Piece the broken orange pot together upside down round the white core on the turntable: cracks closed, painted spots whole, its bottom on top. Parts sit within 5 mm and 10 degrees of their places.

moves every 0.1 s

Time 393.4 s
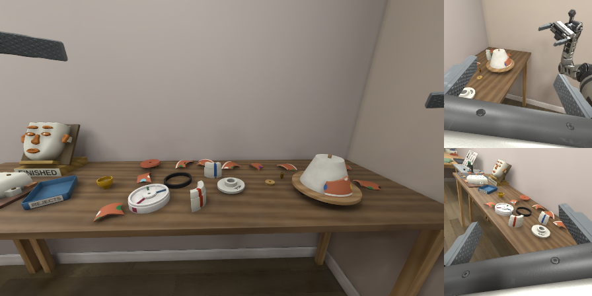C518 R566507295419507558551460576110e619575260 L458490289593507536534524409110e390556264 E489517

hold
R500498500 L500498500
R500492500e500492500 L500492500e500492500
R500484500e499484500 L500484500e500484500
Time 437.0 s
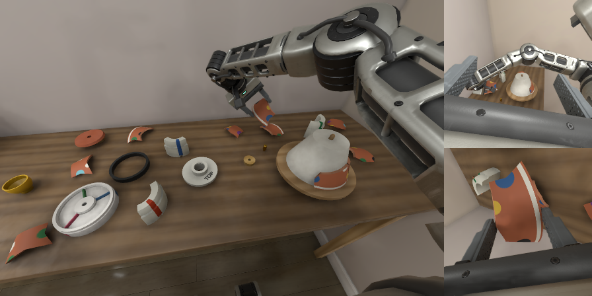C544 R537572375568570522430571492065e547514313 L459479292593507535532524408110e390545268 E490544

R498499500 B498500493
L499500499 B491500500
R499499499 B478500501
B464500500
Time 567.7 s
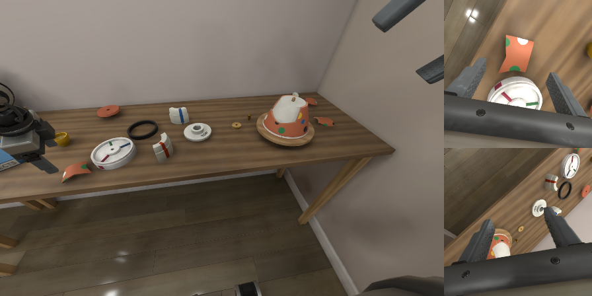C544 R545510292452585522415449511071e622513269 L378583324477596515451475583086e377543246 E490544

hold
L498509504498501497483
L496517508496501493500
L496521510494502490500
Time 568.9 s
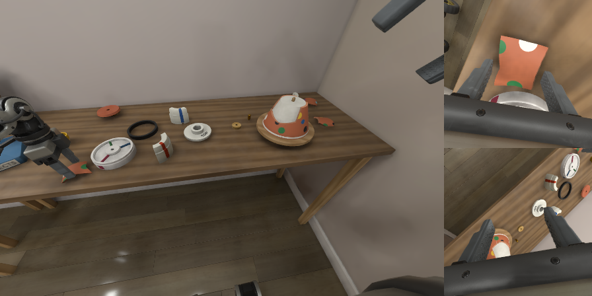C544 R545510292452585522415449511071e622513269 L376604330508600497452506588069e385549260 E490544

L500505500
hold
hold
hold
L500500500500500500496
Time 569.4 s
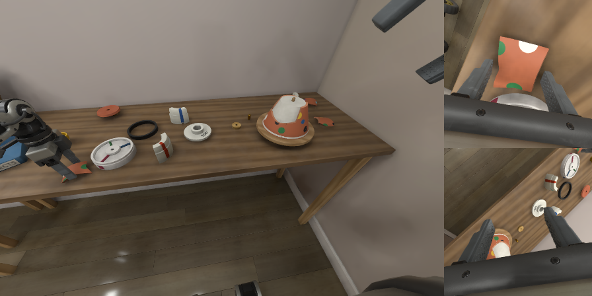C544 R545510292452585522415449511071e622513269 L376605330507600497452506588069e386550260 E490544

hold
L500500500500500500496
hold
L500500500500500500496
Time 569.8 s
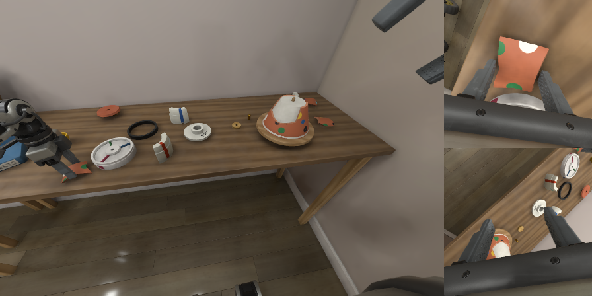C544 R545510292452585522415449511071e622513269 L376605330507600497452506588062e386550260 E490544

hold
L500500500500500500496
hold
L500500500500500500496
hold
L500498500
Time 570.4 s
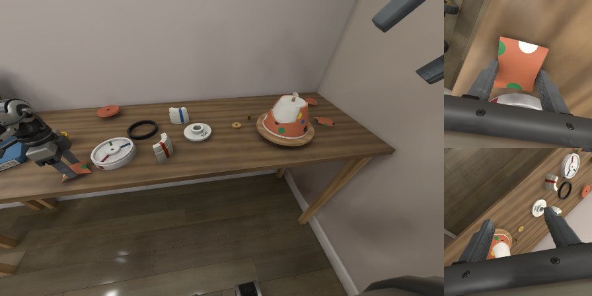C544 R545510292452585522415449511071e622513269 L376605330507600497452506588055e386550260 E490544

L500494500
L500486500
L500476500
L500470500
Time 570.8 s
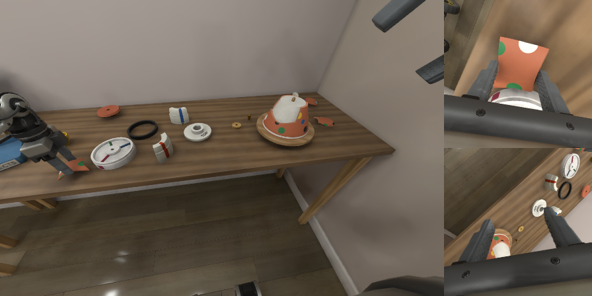C544 R545510292452585522415449511071e622513269 L376599330507600497452506588055e385547260 E490544

L500470500
L500478500
L500489500
hold
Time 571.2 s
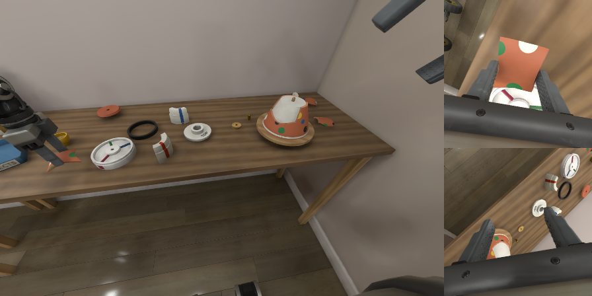C544 R545510292452585522415449511071e622513269 L376590330507600497452506588055e384544261 E490544

hold
hold
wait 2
Le498494499
Le497489498
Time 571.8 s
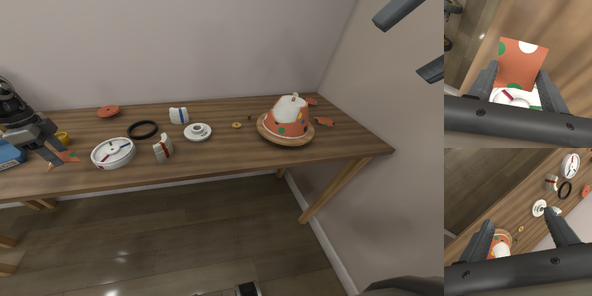C544 R545510292452585522415449511071e622513269 L376590330507600497452506588055e384543261 E490544

Le497488498
Le497486497
hold
Le498487498
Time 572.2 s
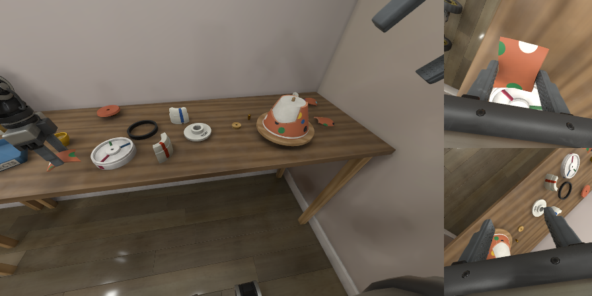C544 R545510292452585522415449511071e622513269 L376590330507600497452506588055e383538260 E490544

hold
hold
hold
hold
L501488504502504498500
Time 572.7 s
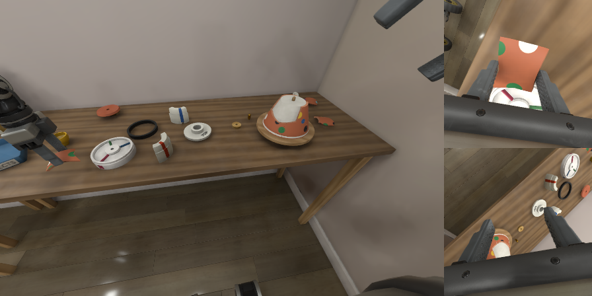C544 R545509292452585522415449511071e622513270 L376589330507600497452506588055e383535260 E490544

L502475508505509496500
L505466510507512495500
L509464510508513494500
L513465509508513494500
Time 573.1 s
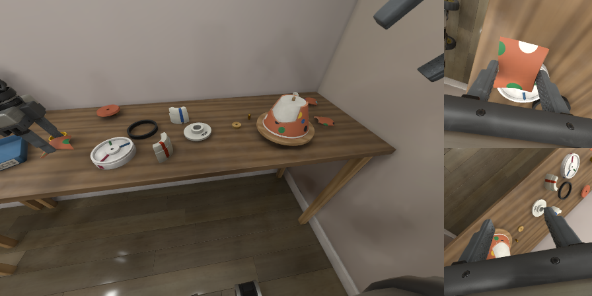C544 R545509292452585522415449511071e622513270 L378576334515599505467500594055e383531260 E490544

L517467508508514494500
L521469506508514494500
L524472505508514495500
L527474504509514495500
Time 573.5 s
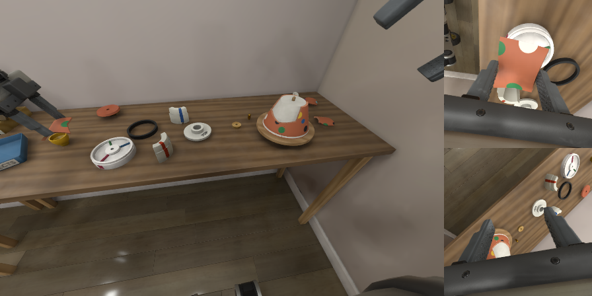C544 R545509292452585522415449511071e622513270 L387563336525596513487490599055e383528260 E490544

L530477502509515495500
L533480501508515495500
L535482500508514495500
L532486499507512496500
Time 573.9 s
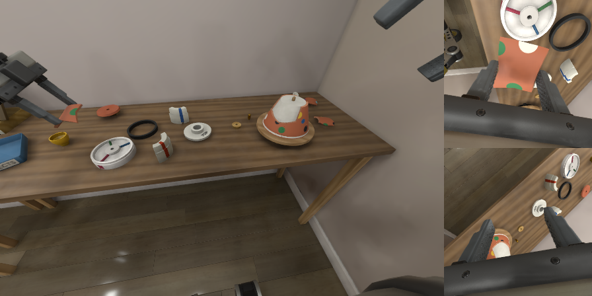C544 R545509292452585522415449511071e622513270 L401554337535592518508478597055e382527259 E490544

L525491498505509497500
L514496499503505498500
L505498500
hold
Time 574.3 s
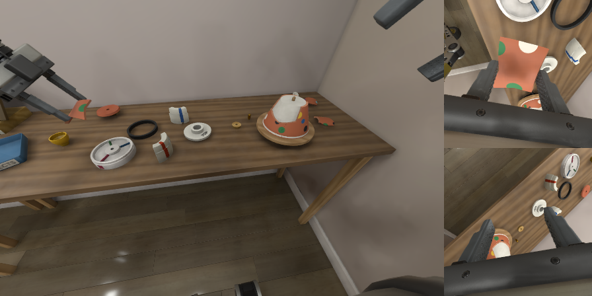C544 R545509292452585522415449511071e622513270 L408551337539590520515472595055e382528258 E490544

hold
hold
B500500496
B500500488
B500500479
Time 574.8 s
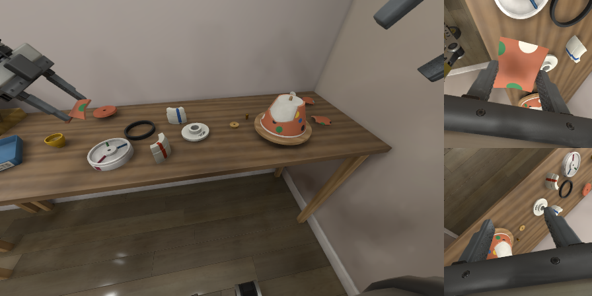C544 R545509292452585522415449511071e621513270 L408551337539590520515472595055e382528258 E490544

L501500501 B500500470
B500500462
R501500500 B500500455
L501500500 B500500448
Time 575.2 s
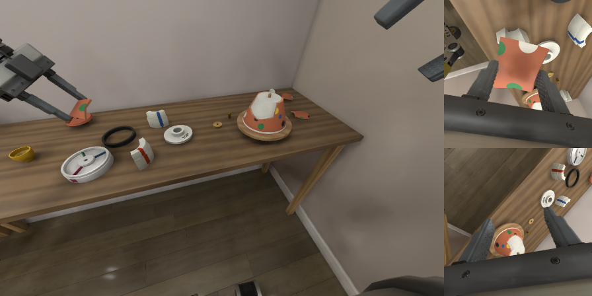C544 R545509292452585522415449511071e621513272 L408551337539590520515473595055e381528256 E490544

B500500442
B500500436
B500500431
B500500426
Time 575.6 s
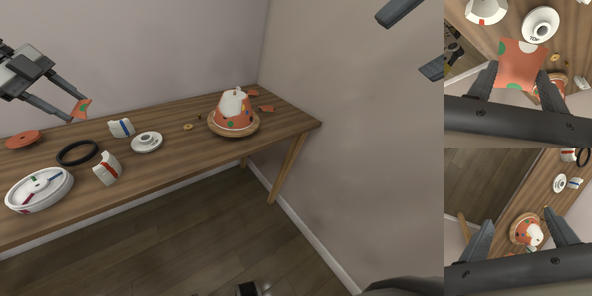C544 R545509292452585522415449511071e620513273 L408551337539590520515473595055e381528255 E490544

B500500422
R501500499 B500500420
B500500419
B500500418
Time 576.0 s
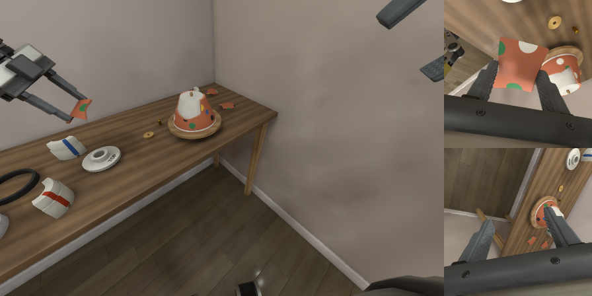C544 R545509291452585522415449511071e620513273 L408551337539590520515473595055e381528255 E490544

B500500417
L501500501 B500500418
B500500421
L500500500 B500500424
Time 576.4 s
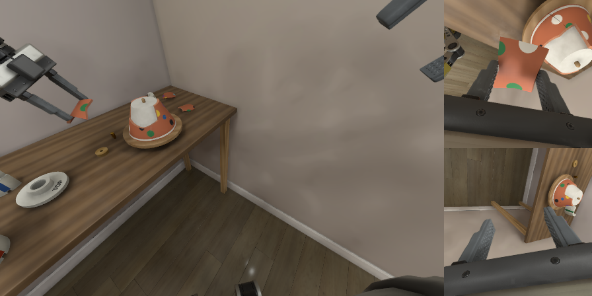C544 R545509291452585522415449511071e620513273 L408551337539590520515473595055e381528256 E490544

R499500500 B500500428
B500500432
B500500437
B500500443
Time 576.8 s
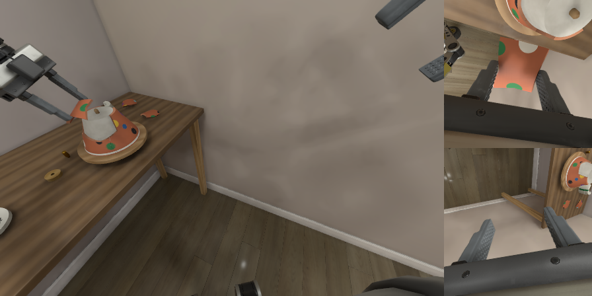C544 R545509291452585522415449511071e621513272 L408551337539590520515473595055e381528256 E490544

L499499499 B500500450
B500500458
B500500466
B500500473
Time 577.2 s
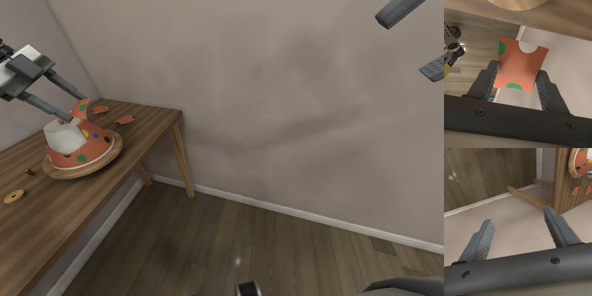C544 R545509291452585522415449511071e621513271 L408551337539590520515473595055e382528258 E490544

L499500500 B500500481
R499500501 B500500490
L499500499 B501500500
B504500509
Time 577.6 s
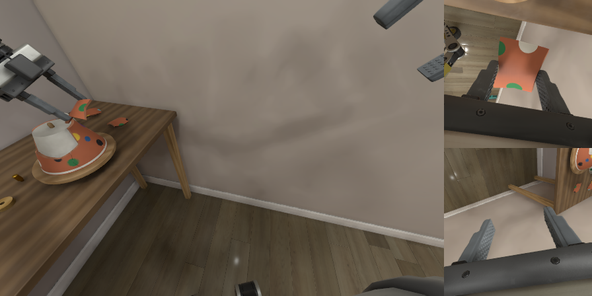C544 R545509292452585522415449511071e622513269 L408551337539590520515473595055e382528259 E490544

B509500517
B514500525
L499501500 B519501534
B523501542
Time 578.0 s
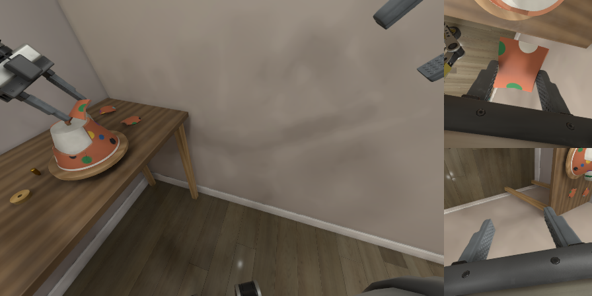C544 R545509292452585522415449511071e623513266 L408551336539590520515472595055e382528259 E490544

B526501549
R499500501 L499500500 B530502556
B534502562
B536502568
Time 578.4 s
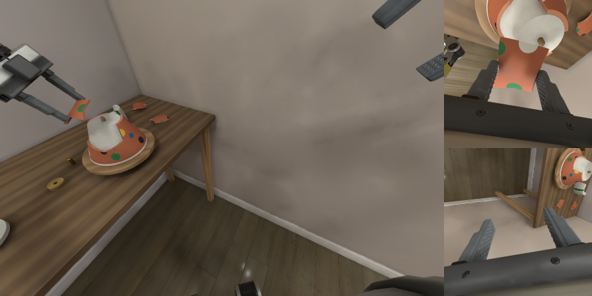C544 R545509292452585522415449511071e623513265 L407551336539590520515472595055e383528259 E490544

B538502573
B541503576
B543503579
B543504581
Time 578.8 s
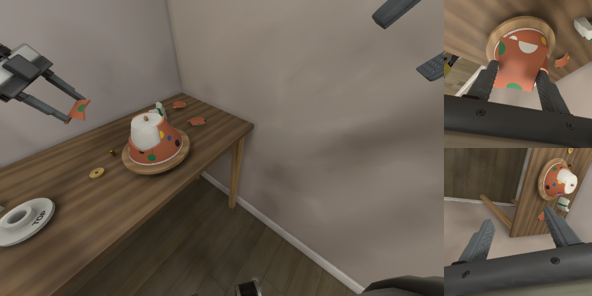C544 R545509292452585522415449511071e622513270 L407551336539590520515472595055e381528258 E490544

B543504582
L499500499 B544503582
B544503581
B542503579
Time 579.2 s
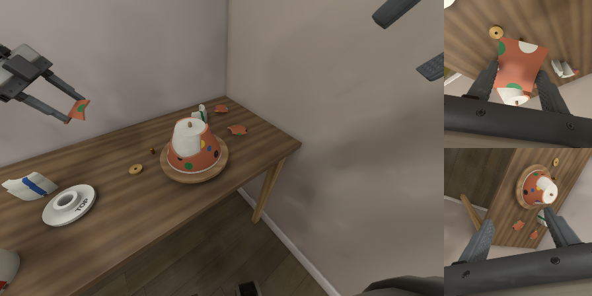C545 R545509292452585522415449511071e621513270 L407551336539590520515472595055e381528258 E490544

B540503576
B538503572
B536502568
B534502562
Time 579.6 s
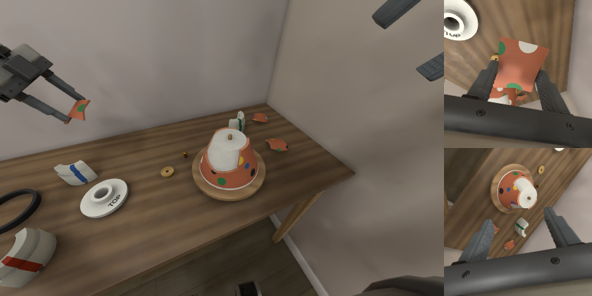C545 R545509292452585522415449512071e622513270 L407551336539590520515473595055e382528258 E490544

R500500499 B530501556
B526501549
L501499500 B522501542
B518501534
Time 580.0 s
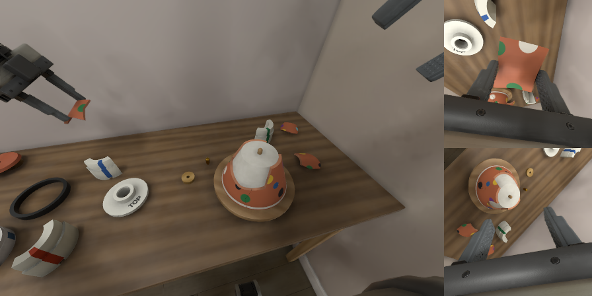C545 R545509292452585522415449512071e623513267 L407551336539590520515473595055e382528259 E490544

B514500526
R501500499 B509500517
L502499500 B504500508
hold
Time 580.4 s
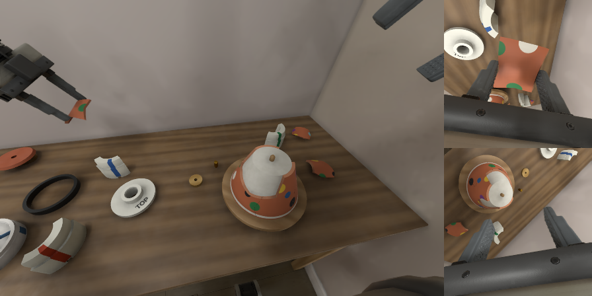C545 R545509292452585522415449511071e622513269 L408551337539590520515473595055e382528258 E490544

hold
L500500500
R500500500
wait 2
L510502495503504498500
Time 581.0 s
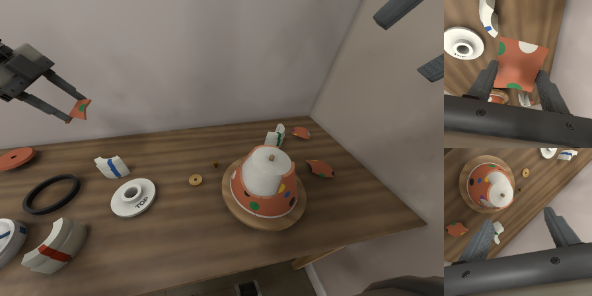C544 R545509292452585522415449511071e622513270 L408551337539590520515473595055e382528259 E490544

L522505489507509496500
L532506485509512495500
L538505483510513494500
L543505483510514493500
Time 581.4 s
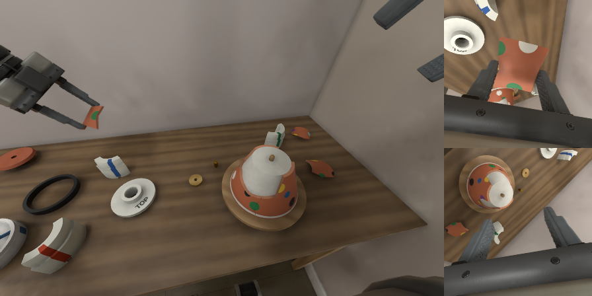C544 R545509292452585522415449511071e622513270 L420553331548584524528460587055e378532252 E490544

L545505483511515494500
L548505483511515494500
L550504484510515494500
L551504485510515495500
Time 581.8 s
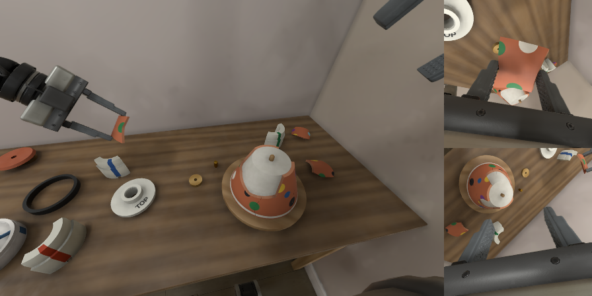C544 R545509292452585522415449511071e622513270 L441556324561576524541444572055e377537249 E490544

L552504485510515495500
L553505486510515494500
L553506487510515494500
L553507489510515495500
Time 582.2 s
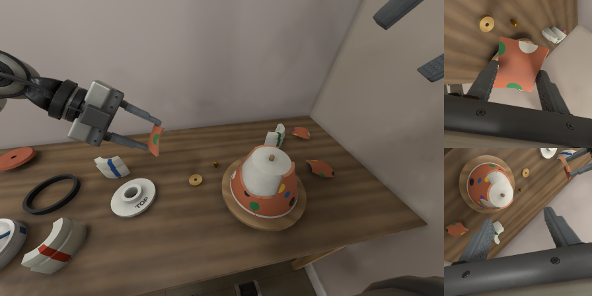C544 R545509292452585522415449511071e622513270 L461557318570568521549432554055e380541254 E490544

L553507489510515495500e514511522
L551508490510515495500e517512523
L549510492510515495500e520515524
L547512494509515494500
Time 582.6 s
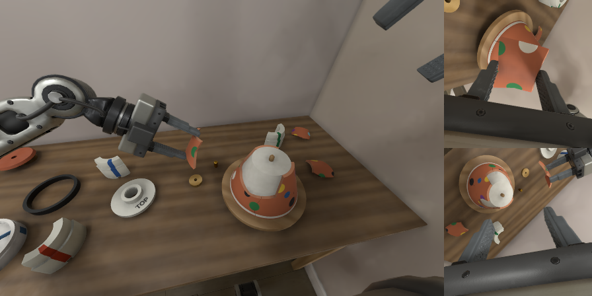C544 R545509292452585522415449511071e622513270 L487562313580559512554421528055e387547264 E490544

L545514495508516494500
L542516496508516494500
L537518497508515494500
L529516499507512494500
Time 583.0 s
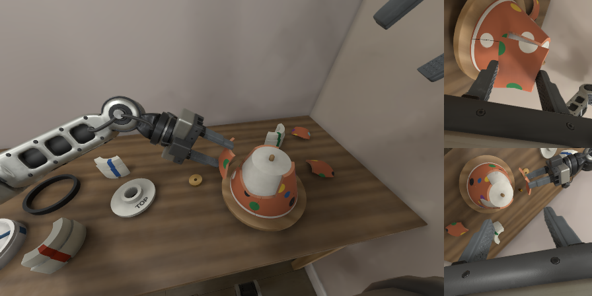C544 R545509292452585522415449511071e622513270 L505568311586551499551414505055e399557273 E490544

L521513500505510495500
L511508500
hold
hold
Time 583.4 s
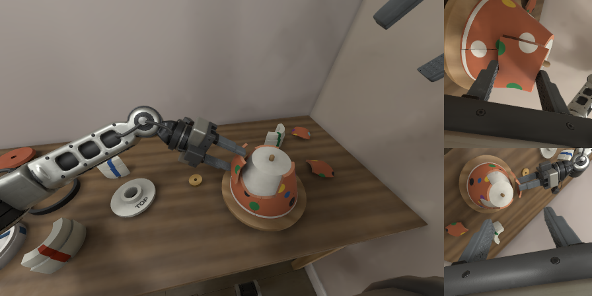C544 R545509292452585522415449511071e622513270 L511572311588547493547412497055e404561275 E490544

hold
L505502499500501500500
L510505498
L512506498
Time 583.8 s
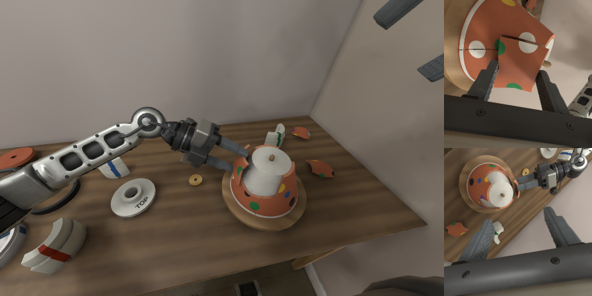C544 R545509292452585522415449511071e622513270 L513573311588547492547412497055e406561276 E490544

L509504498
L506503499
L504502499
L502501500
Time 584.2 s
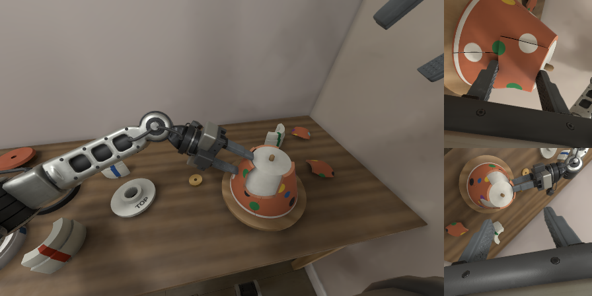C544 R545509292452585522415449511071e622513270 L516575310588547492547412497055e408562277 E490544

L501501500
hold
L500501500500500501500
hold
hold
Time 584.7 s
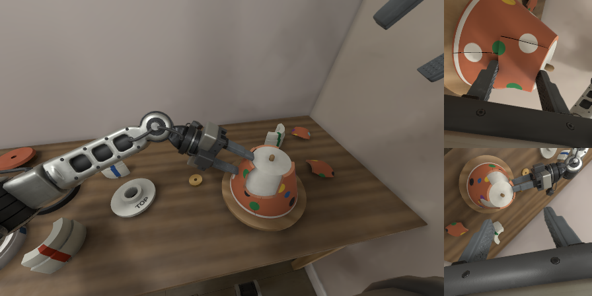C544 R545509292452585522415449511071e622513270 L516575310588547492547412497055e408562277 E490544

L501501500500500500510
L501501500500500500508
L501500500
hold
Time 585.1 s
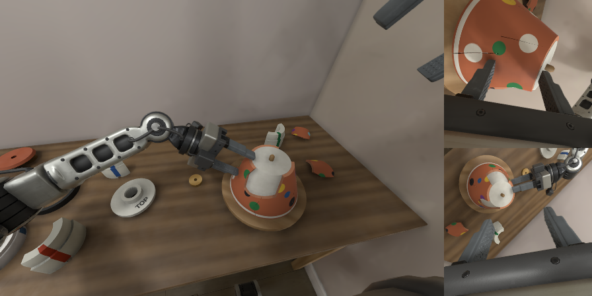C544 R545509292452585522415449511071e622513270 L516575310588547492547412497063e408562277 E490544

L498499500
L493498501
L491496502
L492495502
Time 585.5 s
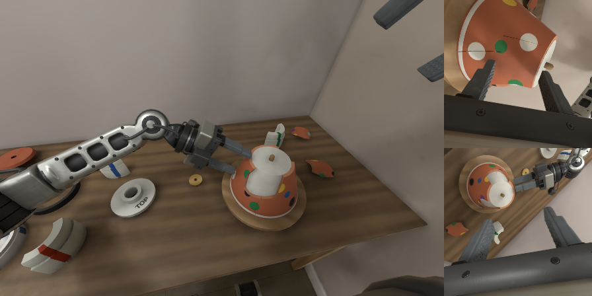C544 R545509292452585522415449511071e622513270 L513574311588547493547412497063e406562276 E490544

L495495502500502497500
L498494502500504493500
L500493503499505490500
L502492503499506488500
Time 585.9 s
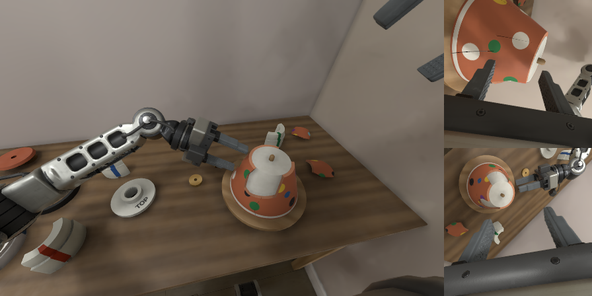C544 R545509292452585522415449511071e622513270 L513571312592537487537407495063e407565275 E490544

L503494502499505490500
L506498500
L508500498
L508500498
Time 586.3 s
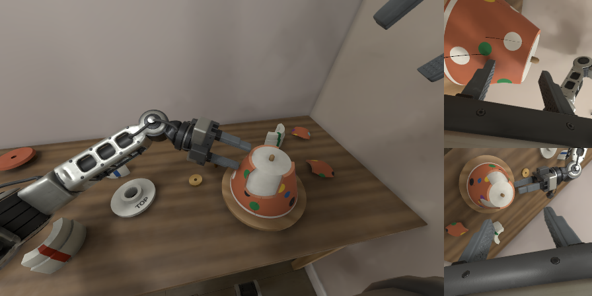C544 R545509292452585522415449511071e622513270 L515570312594531483530405494063e410568275 E490544

L506500499
L504500499
L503500500
hold
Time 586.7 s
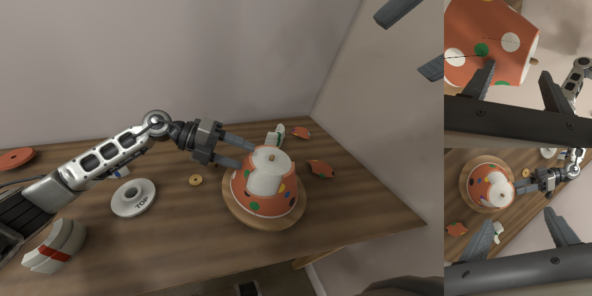C544 R545509292452585522415449511071e622513270 L517570312594531484531405494063e411568276 E490544

L500500500
L497500500
L494499501
L490498502
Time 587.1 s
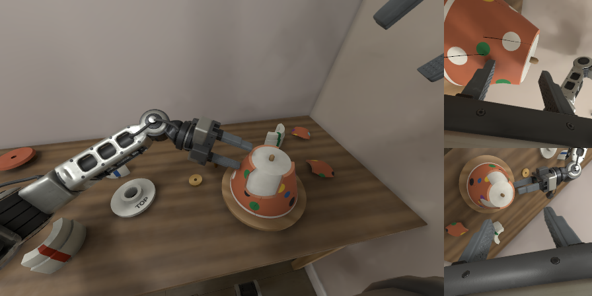C544 R545509292452585522415449511071e622513270 L515569312594531484531405494063e410568275 E490544

L484493503
L477485504
L479484504
L489492502
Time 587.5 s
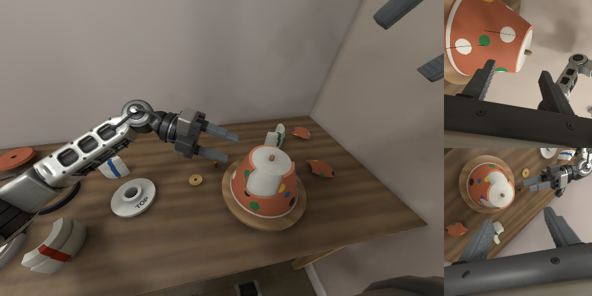C544 R545509292452585522415449511071e622513270 L507564314594531484531405494063e406565274 E490544

L498498500
hold
hold
R499504514499505498523 L490490495504500504500
R499509530497510496500 L480479489508499508500
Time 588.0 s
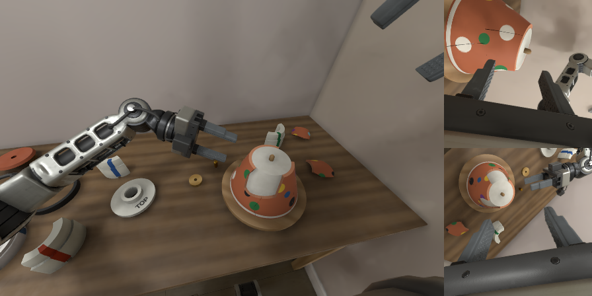C544 R545510294454585523415450514087e621513270 L505563313593533484533406492063e404563273 E490544

R499514540496513495500 L471472485511499511500
R501517544496515494500 L466470481512499513500
R505520544496517494500 L464469479513499513500
R508522544496517494500e493498511 L463470478513499513500
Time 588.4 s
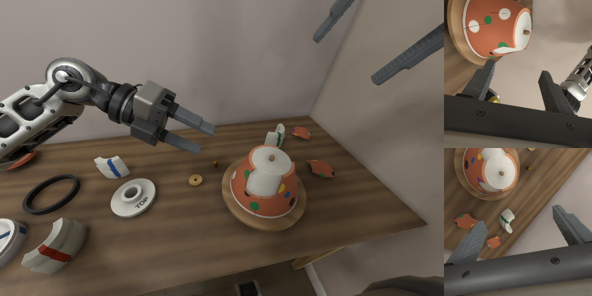C544 R545517312466591526416459536094e617511277 L491550305585552494549416477063e391550268 E490544

R511524543497517495500 L462471477513500513500
R514526541498518496500 L462471476512500513500
R516529540498518496500 L462472476512500513500
R518531539498518496500 L462472476512500514500
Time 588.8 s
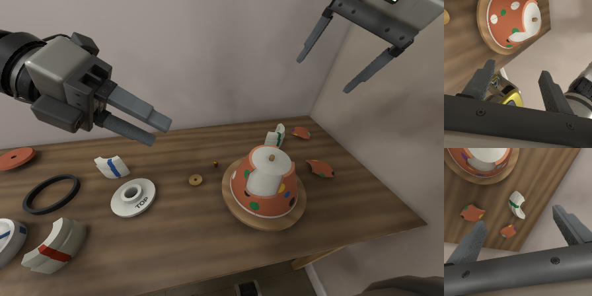C544 R551528330480594528426467558094e615513281 L475537295574567507565433463063e382537258 E490544

R520532537498518497500 L461472476512500514500
R522533535499518497500 L461471475512500513500
R523534533499518497500 L461471475512501514500
R524535531500517498500 L461471476512501514500
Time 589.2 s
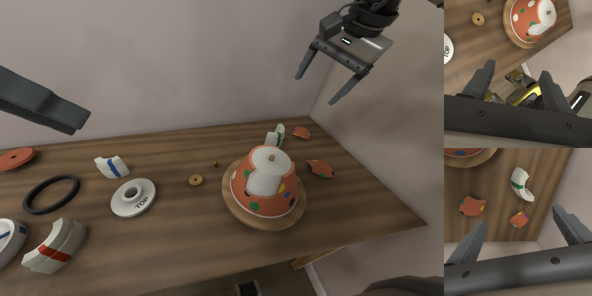C544 R560543345492595529443472577094e614517284 L458525284558579521577456453063e376528247 E490544

R525536530500517499500 L461470477511500514500
R525536528500518499500e500507502 L462470477511500514500
R525537527500518499500 L467474481509501513500
R525537527501518500500 L475480485507501510500
